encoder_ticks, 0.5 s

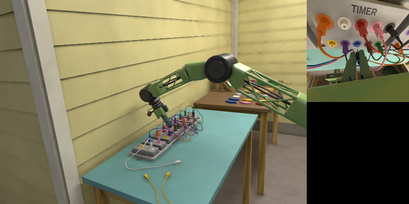R joints 4 58 56 -13 91 156, 1001 -127 900, -43 -19 -88, 39 -92 1, 11. Torso joints 554. Base. Camera 356 969 1400, 55 -80 -26, -83 -55 -8
2099,2707,2689,1903,3082,3818,11,554,0,0,2048

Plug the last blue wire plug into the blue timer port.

2101,2710,2700,1903,3076,3821,0,554,0,0,2048
